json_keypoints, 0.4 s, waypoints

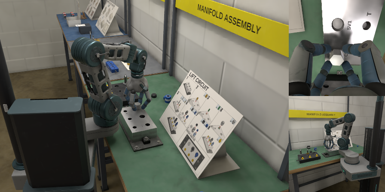R 248 -306 990, 0 0 -100, 45 89 0, 43, tips 0 -31 157, 31 0 157, 0 31 157, -30 0 157. Base. Camera -922 -248 1701, 87 -7 -49, -7 -100 1
{"arm": {"points": [247.7, -306.7, 1110.1, 233.4, -334.4, 990.0, 261.9, -278.5, 990.2], "thumb": [0.0, -30.9, 157.0], "index": [30.5, 0.0, 157.2], "middle": [0.0, 30.8, 156.8], "ring": [-30.2, 0.0, 157.2]}, "base": [0.0, 0.0, 0.000]}

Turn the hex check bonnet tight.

{"arm": {"points": [248.2, -306.9, 1110.4, 261.5, -331.7, 990.4, 235.0, -282.0, 990.4], "thumb": [0.0, -26.9, 157.0], "index": [26.5, 0.0, 157.2], "middle": [0.0, 27.8, 156.8], "ring": [-26.2, 0.0, 157.2]}}
